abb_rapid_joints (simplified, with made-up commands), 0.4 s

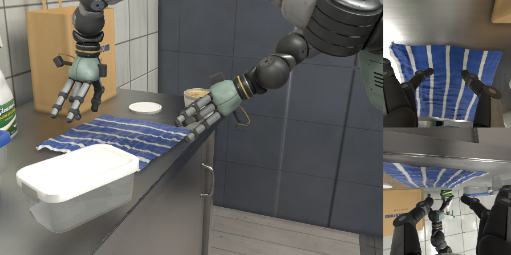R joints 85 -23 -105 89 -22 -39 21, 346 444 88, 32 80 -50, -93 37 0, 55, tips 0 -37 145, 23 101 131, 0 35 146, -23 101 131. L joints 117 21 126 71 48 35 -50, 516 658 67, 4 7 -100, 77 -64 -1, 55, tips 0 38 145, 23 -103 129, 0 -35 147, -23 -103 129. Torso joints 736. Camera -587 735 423, 89 -30 -35, -31 -95 3
T_ROB_R: MoveAbsJ [85.1,-22.6,-105.0,89.0,-22.2,-38.8,21.1], v10, fine, tool0;
T_ROB_R: g_MoveTo 54.9;
T_ROB_R: Set_thumb [0.0,-37.3,145.0];
T_ROB_R: Set_index [23.0,100.7,130.9];
T_ROB_R: Set_middle [0.0,35.2,146.4];
T_ROB_R: Set_ring [-23.0,100.7,130.9];
T_ROB_L: MoveAbsJ [117.2,20.7,125.7,71.4,47.6,34.7,-49.7], v10, fine, tool0;
T_ROB_L: g_MoveTo 55.3;
T_ROB_L: Set_thumb [0.0,37.8,144.8];
T_ROB_L: Set_index [23.0,-103.2,128.6];
T_ROB_L: Set_middle [0.0,-35.3,146.6];
T_ROB_L: Set_ring [-23.0,-103.2,128.6];
Set_torso [736.5];

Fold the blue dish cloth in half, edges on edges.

T_ROB_R: MoveAbsJ [82.5,-22.3,-103.6,87.4,-22.1,-38.5,17.3], v30, fine, tool0;
T_ROB_R: g_MoveTo 55.1;
T_ROB_R: Set_thumb [0.0,-37.0,145.0];
T_ROB_R: Set_index [23.0,103.6,128.0];
T_ROB_R: Set_middle [0.0,35.6,146.4];
T_ROB_R: Set_ring [-23.0,103.6,128.0];
T_ROB_L: MoveAbsJ [117.1,21.1,125.8,70.7,47.4,34.6,-49.6], v10, fine, tool0;
T_ROB_L: g_MoveTo 55.9;
T_ROB_L: Set_thumb [0.0,37.6,144.8];
T_ROB_L: Set_index [23.0,-103.4,128.9];
T_ROB_L: Set_middle [0.0,-35.7,146.6];
T_ROB_L: Set_ring [-23.0,-103.4,128.9];
Set_torso [734.9];
